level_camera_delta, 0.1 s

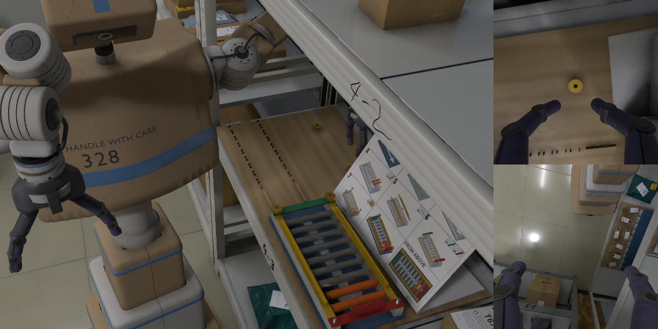R -267 593 528, 0 100 0, 88 0 48, 126, tips 0 -74 146, 0 74 147. L 316 940 1218, 0 100 0, 23 0 -97, 39, tips 0 28 146, 0 -27 146. Base. Camera 1046, 0 64 77, 100 0 0

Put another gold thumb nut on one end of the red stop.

R501500500 L500506500500500500499t500500500i500500500 B500500500
